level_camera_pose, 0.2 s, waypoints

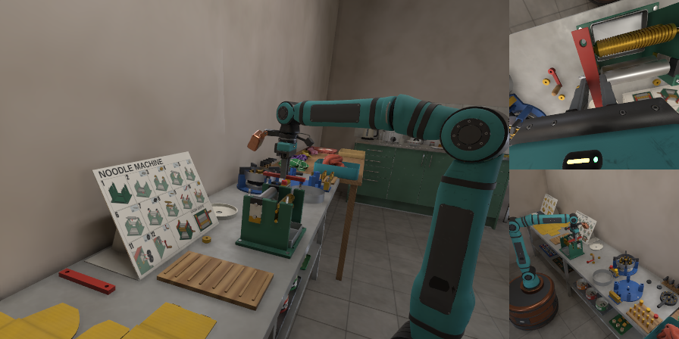R 131 239 1063, 0 100 -1, -36 -1 -93, 21. Base. Camera 455, 2 21 98, 100 -8 0
R533560516500600499464499407021 B500500500

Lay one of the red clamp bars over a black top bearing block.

R533562516500600499464499407001
